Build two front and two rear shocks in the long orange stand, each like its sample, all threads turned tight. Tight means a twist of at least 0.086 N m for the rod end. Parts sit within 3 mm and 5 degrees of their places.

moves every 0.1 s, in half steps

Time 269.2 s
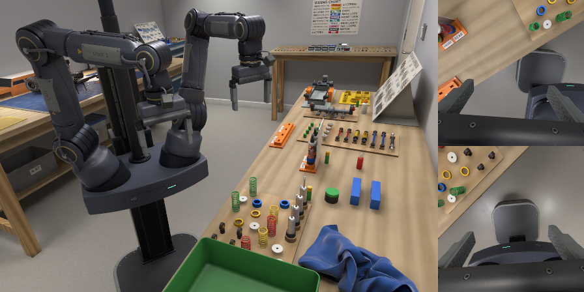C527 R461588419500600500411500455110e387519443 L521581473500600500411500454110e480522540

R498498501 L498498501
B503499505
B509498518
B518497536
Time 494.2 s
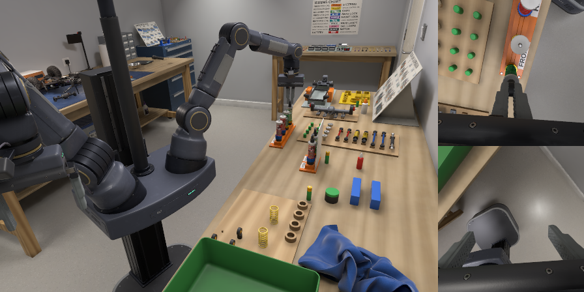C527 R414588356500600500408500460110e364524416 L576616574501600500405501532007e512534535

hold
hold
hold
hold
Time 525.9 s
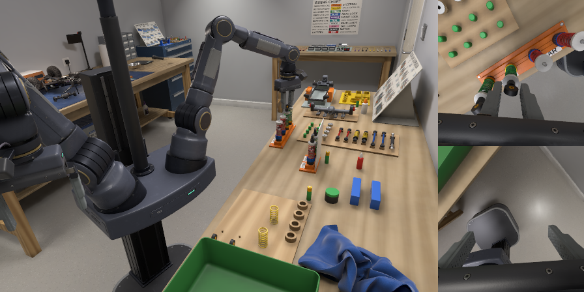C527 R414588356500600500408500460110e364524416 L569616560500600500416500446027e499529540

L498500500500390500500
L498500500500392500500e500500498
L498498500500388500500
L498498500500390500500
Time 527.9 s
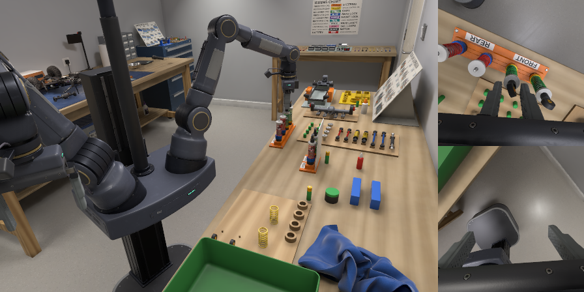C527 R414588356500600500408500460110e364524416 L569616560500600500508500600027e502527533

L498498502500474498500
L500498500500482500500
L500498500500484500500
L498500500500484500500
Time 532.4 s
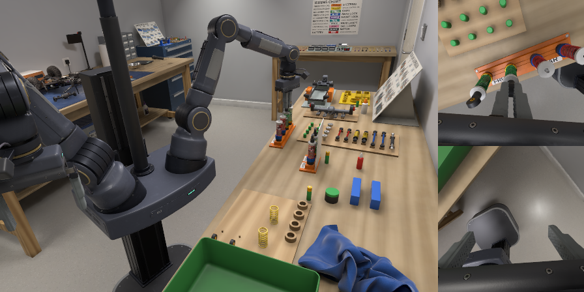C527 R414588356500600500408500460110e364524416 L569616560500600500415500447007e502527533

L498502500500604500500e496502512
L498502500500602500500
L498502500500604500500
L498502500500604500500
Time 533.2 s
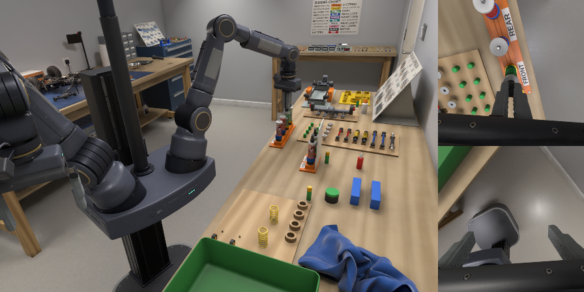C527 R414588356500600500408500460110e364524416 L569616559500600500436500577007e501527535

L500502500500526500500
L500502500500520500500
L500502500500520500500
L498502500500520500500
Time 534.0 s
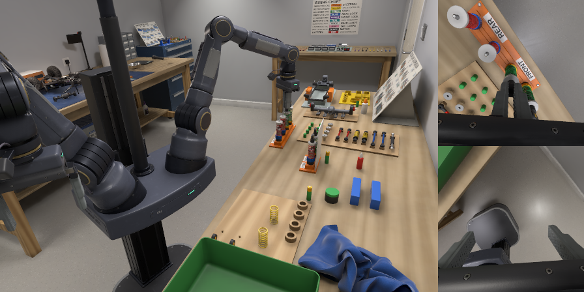C527 R414588356500600500408500460110e364524416 L569616559500600500463500593007e499529540

L500502500500514500500e485516540
L500502502498506500500
hold
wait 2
L498502500500500500520
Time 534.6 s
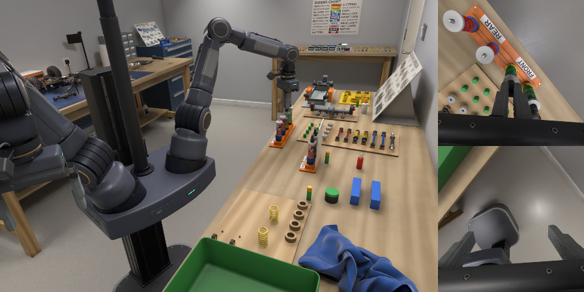C527 R414588356500600500408500460110e364524416 L569616560500600500468500595007e497531545

hold
L500502500500498500500
L500500500
hold
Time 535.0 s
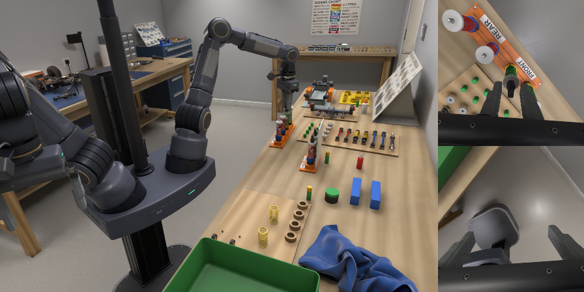C527 R414588356500600500408500460110e364524416 L569616560500600500468500595027e497531545

hold
L498498500500474500500
L498498500500430500500
L500498500500400500500
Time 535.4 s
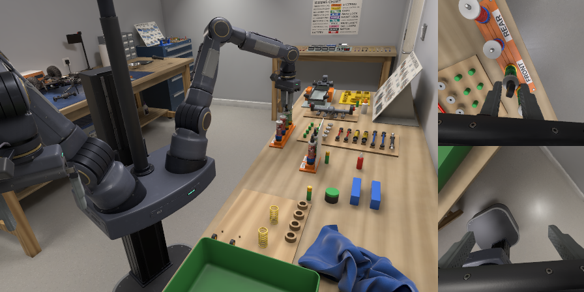C527 R414588356500600500408500460110e364524416 L569616560500600500437500578027e497531544

L500498500500390498500
L498500500500390498500
L498500500500390500500e502498494
L500498500500392500500
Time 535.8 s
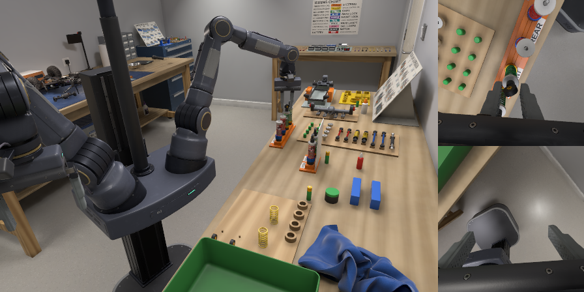C527 R414588356500600500408500460110e364524416 L569616560501600500400501506027e498529541

L498498500500390500500
L498498500500388500500
L498500500500390500500
L500500500500390500500
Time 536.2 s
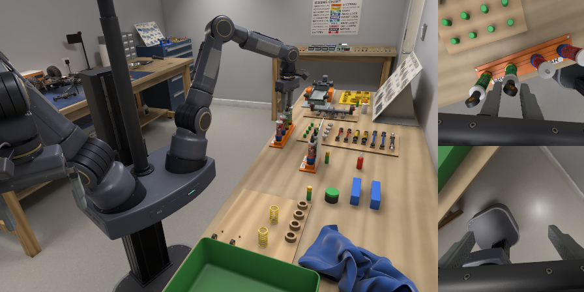C527 R414588356500600500408500460110e364524416 L569616560500600501429501430027e499529539

L498498500500392500500
L498498502500390500500
L498498500500388500500e500500498
L500498500500388498500
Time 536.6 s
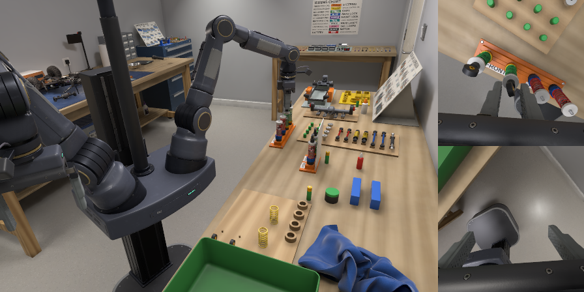C527 R414588356500600500408500460110e364524416 L569616560500600501504501400027e500528537

L498500500500390498500
L498500500498390500500
L498498500498390500500
L500498500500390500500
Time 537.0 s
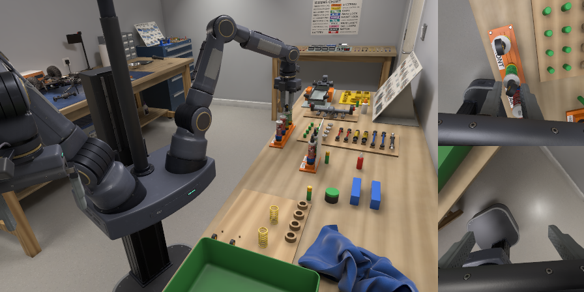C527 R414588356500600500408500460110e364524416 L569616560500600500577500437027e501528536

L500498500500392500500
L498500500500390500500
L498500500500392500500e500498500
L498498500500392498500
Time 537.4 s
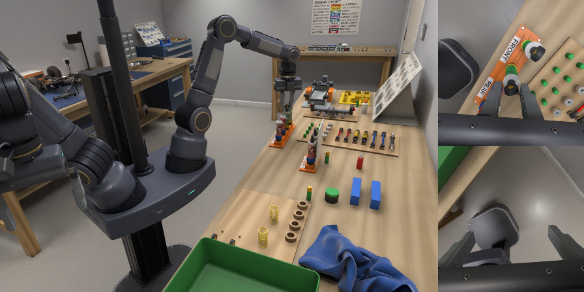C527 R414588356500600500408500460110e364524416 L569616560500600500599500515027e501528535

L498498500500390498500
L498500498500392500500
L498500500500390500500
L500498502500390500500
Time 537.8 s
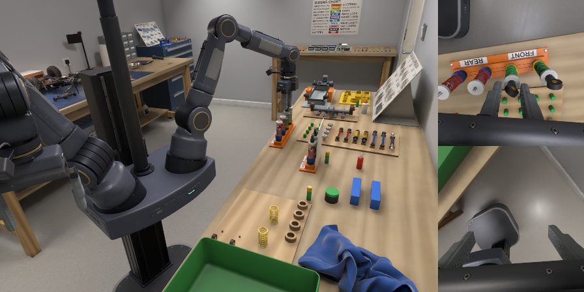C527 R414588356500600500408500460110e364524416 L569616560500600500556500583027e502527533

L500498500500390500500
L498498500500410500500
L498498500500448498500e496500502
L498498500500474498500
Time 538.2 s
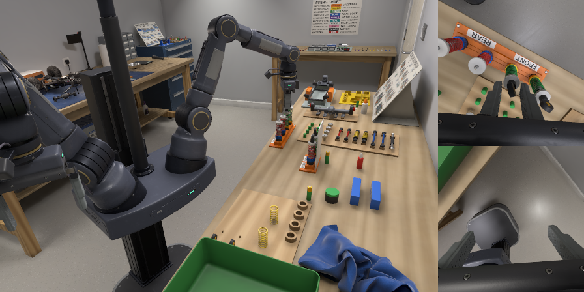C527 R414588356500600500408500460110e364524416 L569616560500600500503500600027e502527533

L498500502500482500500
L498500500500484500500
L498498500500484500500
L498498500500482500500
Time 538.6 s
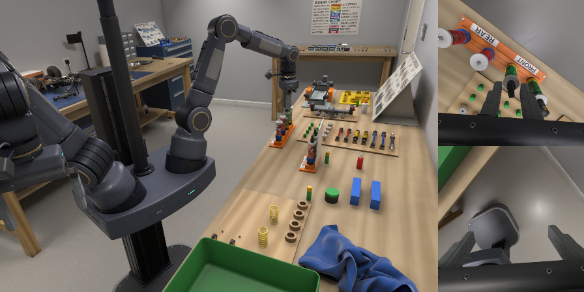C527 R414588356500600500408500460110e364524416 L569616560500600500490500600027e502527533

L498498500500482500500
L498500500500484500500
L500498500500484500500
L500500500500484500500
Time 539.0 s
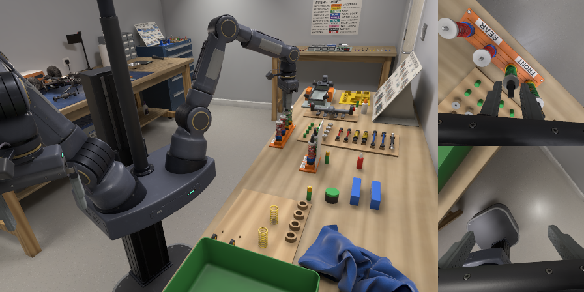C527 R414588356500600500408500460110e364524416 L569616560500600500477500597027e502527533

L498502500500482500500e510498482
L498500500500484500500e517496468
L500496498500490500500
L498496500
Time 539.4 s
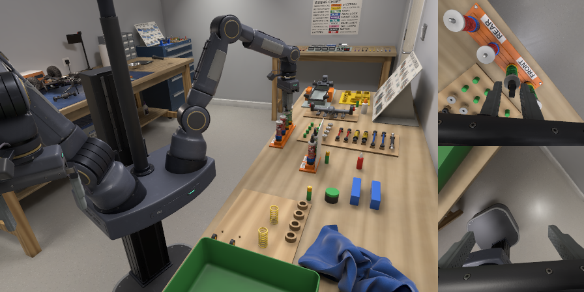C527 R414588356500600500408500460110e364524416 L569616559500600500468500595027e504527528

hold
L498498502500500500473
hold
hold
hold
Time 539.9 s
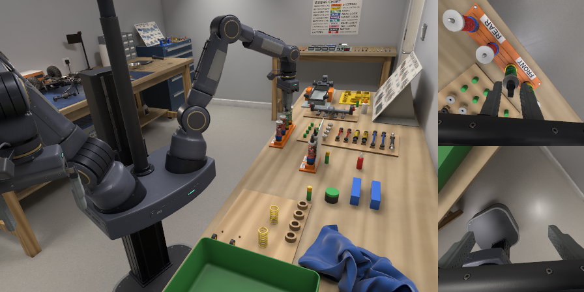C527 R414588356500600500408500460110e364524416 L569616560500600500468500595023e504527528

hold
hold
hold
hold
L498500500500504500500
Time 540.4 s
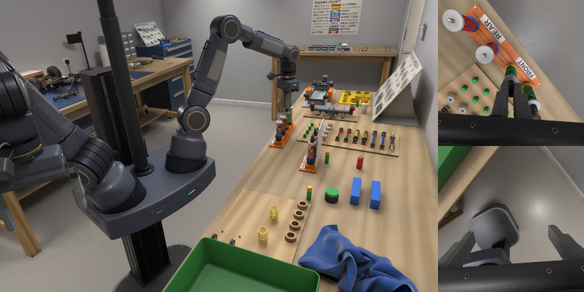C527 R414588356500600500408500460110e364524416 L569616560500600500468500595007e504527528

L498500500500542500500
L498500500500586500500
L498500500500604500500
L498500500500608500500
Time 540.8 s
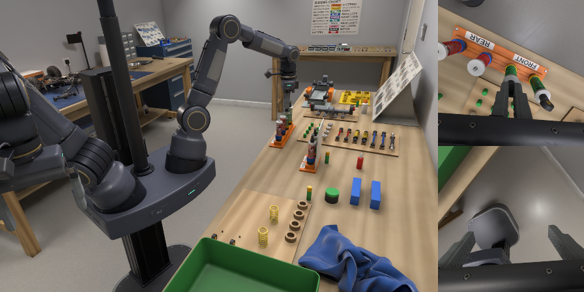C527 R414588356500600500408500460110e364524416 L569616560500600500519500598007e504527529

L498500500500612500500
L498500500500612500500
L498500500500608500500
L498500500500608502500
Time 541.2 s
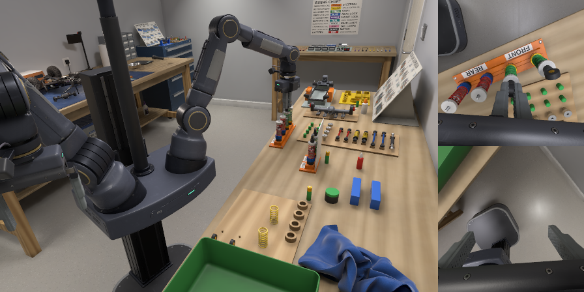C527 R414588356500600500408500460110e364524416 L569616560501600501586499550007e503527530

L498500500500608502500
L498500500500610502500
L498500500500612502500
L498500500500608502500
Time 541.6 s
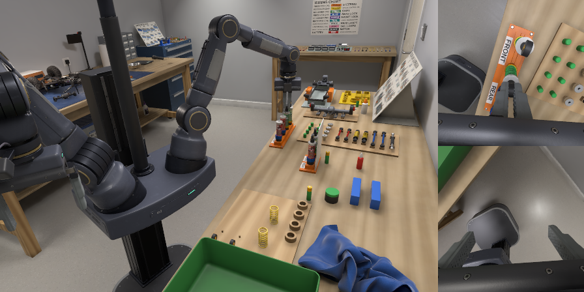C527 R414588356500600500408500460110e364524416 L569616560500600501595500469007e503527530

L498500500500608502500
L498500500500610500500
L498500500500610500500
L498500500500612502500
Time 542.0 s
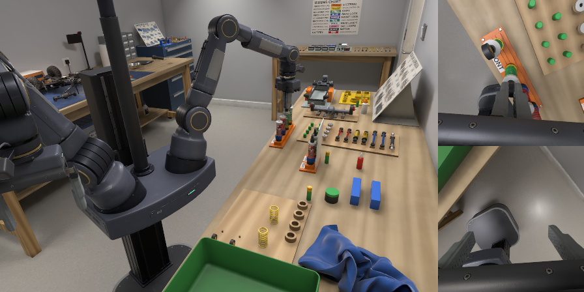C527 R414588356500600500408500460110e364524416 L569616560501600501542500409007e503527531

L498500500500612502500
L498500500500610500500
L498500500500610500500
L498500500502612500500e496502512
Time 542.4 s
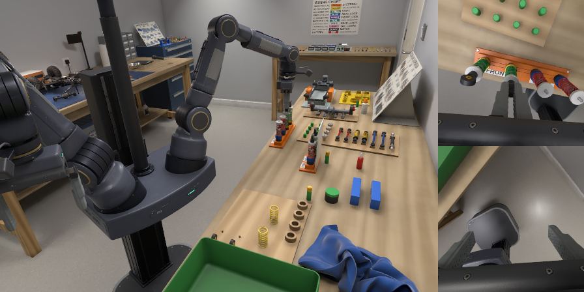C527 R414588356500600500408500460110e364524416 L569616560501600500461500408007e502527532

L498500500500612500500
L498500502500610500500
L498500500502608500500
L498500500502610500500
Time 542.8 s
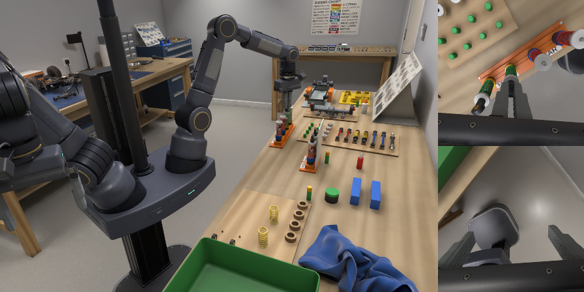C527 R414588356500600500408500460110e364524416 L569616559501600500405501468007e501527534

L498500500500612500500
L498500502500612500500
L498500502500608500500
L500500500502604500500
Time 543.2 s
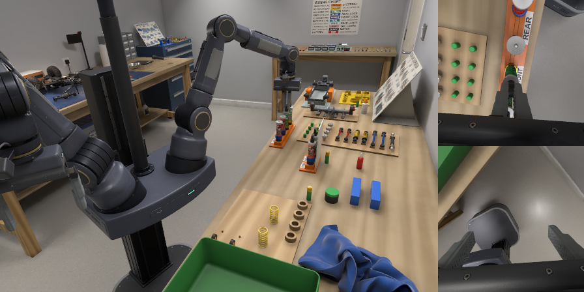C527 R414588356500600500408500460110e364524416 L569616560501600500413501549007e501527535

L500500500502578500500
L498500500500542500500
L498500500500526500500
L498500500500522500500
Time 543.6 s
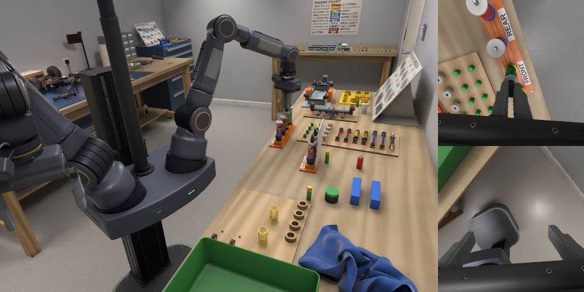C527 R414588356500600500408500460110e364524416 L569616560500600500440500580007e501528535

L498500500500522500500
L500500500500520500500
L498502500500522500500e496506514
L498502500500522500500e487512534
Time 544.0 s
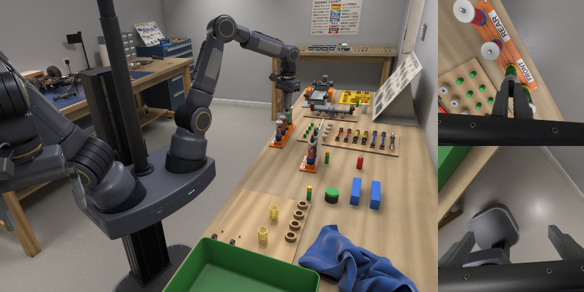C527 R414588356500600500408500460110e364524416 L569616559500600500455500589007e500528536

L498504500498522500500e483516548
L498502500498520500500e481518550
L498500500500512500500
hold
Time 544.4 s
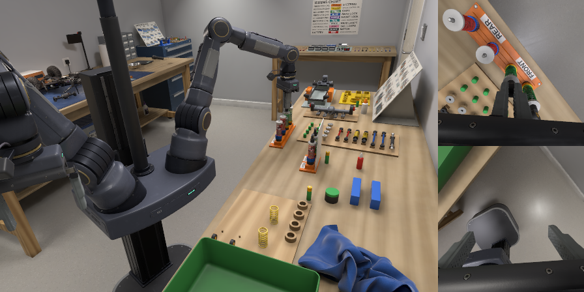C527 R414588356500600500408500460110e364524416 L569616560500600500467500595007e497531545

hold
L500500500500500500520
hold
hold
hold
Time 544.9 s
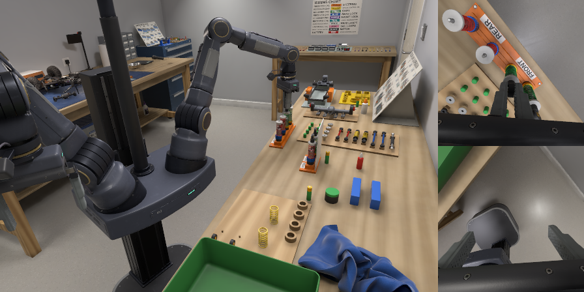C527 R414588356500600500408500460110e364524416 L569617560500600500468500595016e497531545

L498500500
hold
L498498500500492500500
L498498500500454500500
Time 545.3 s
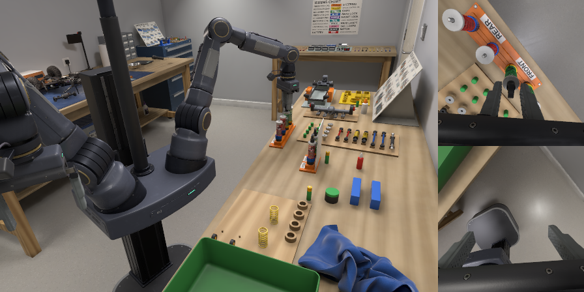C527 R414588356500600500408500460110e364524416 L569617560500600500465500594027e497531545

L498498500500412500500e502498494
L500498500500394498500
L500500500500392498500
L498500500500388500500
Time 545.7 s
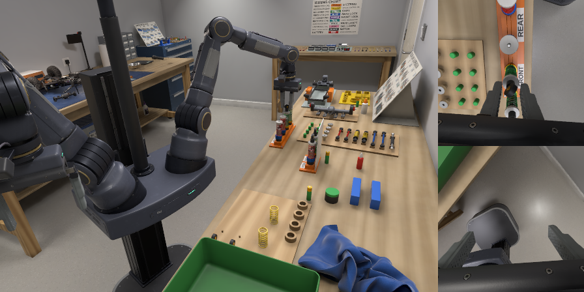C527 R414588356500600500408500460110e364524416 L569617560501600500411500546027e498530542

L498498500500390500500
L500498500500392500500
L498498498500390500500
L498498500500388500500e502498496
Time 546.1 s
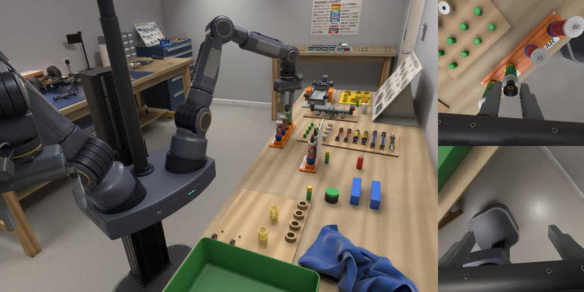C527 R414588356500600500408500460110e364524416 L569617560500600500407500464027e499529539

L498498500500392500500
L498500502500390500500
L500500500500388500500
L500498500500392500500
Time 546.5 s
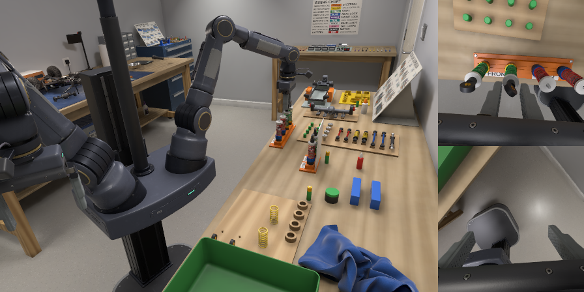C527 R414588356500600500408500460110e364524416 L569617560500600500464500407027e500529538

L498498500500390500500
L498498500500392500500
L498498500500390498500
L498500500500392498500e498500498
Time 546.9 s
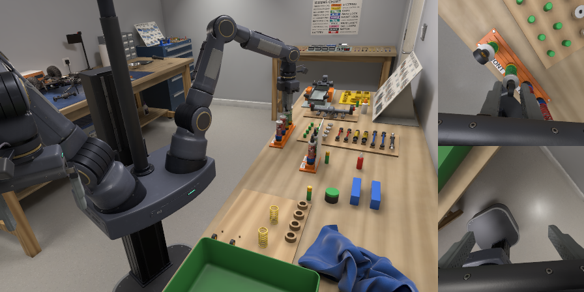C527 R414588356500600500408500460110e364524416 L569617560500600500544500410027e501528536

L498500500500388500500
L498500500498388500500
L500498498500388500500
L498498500500390500500
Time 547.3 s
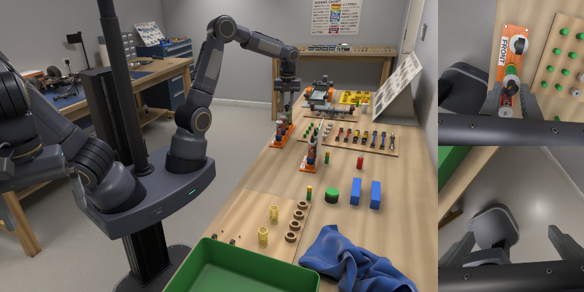C527 R414588356500600500408500460110e364525416 L569617560500600500597500474027e501528535

L498498500500390500500
L498500500500390500500
L500500500500390500500
L500498500500392500500e500498500
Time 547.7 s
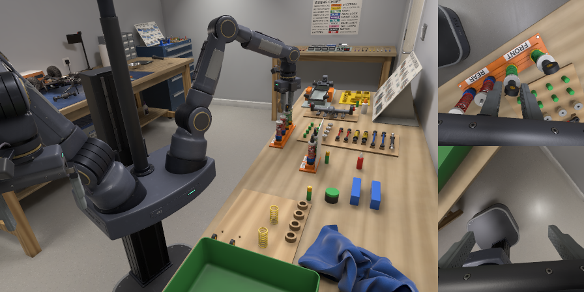C527 R414588356500600500408500460110e364525416 L569617560500600500584500554027e502528534

L498498500500390500500
L498500502500388500500
L500498500500396498500
L498498500500430500500
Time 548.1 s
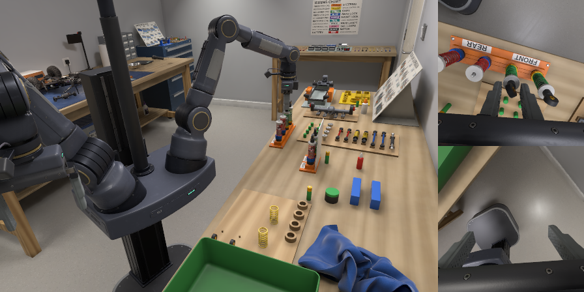C527 R414588356500600500408500460110e364524416 L569617560500600500517500598027e502527533

L496498500500464500500
L498500500500480500500
L498498500500484500500
L500498500500484500500
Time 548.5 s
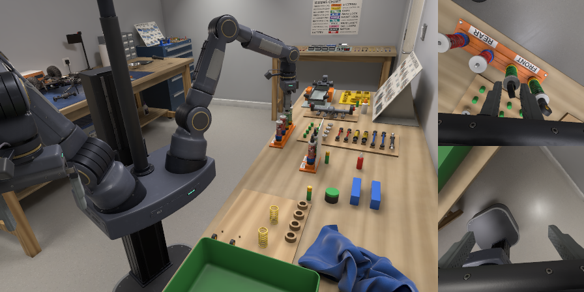C527 R414588356500600500408500460110e364524416 L569617560500600499496501600027e502527532

L500498500500482500500
L498500500500482500500
L498500500500484500500
L498498500500484500500
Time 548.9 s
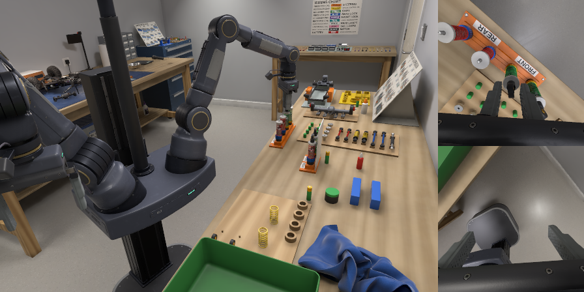C527 R414588356500600500408500460110e364524416 L569617560500600500483500599027e503527532

L498498500500482500500
L498500500500482500500e504500492
L498500500500482500500e512498476
L500498500500488500500e513496472
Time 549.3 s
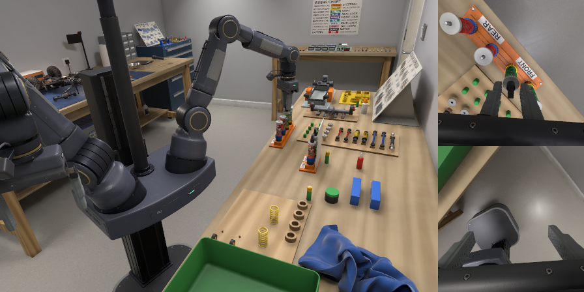C527 R414588356500600500408500460110e364524416 L569617560500600499470501595027e504527530

hold
L498498502502498500500
hold
L498498500500500500473
